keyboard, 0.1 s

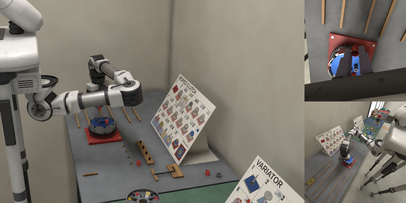R -243 777 1721, 1 100 1, 74 -1 67, 16. Base. Camera 903, 1 40 92, 100 -3 0

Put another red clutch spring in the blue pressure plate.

> d1 s18 x2
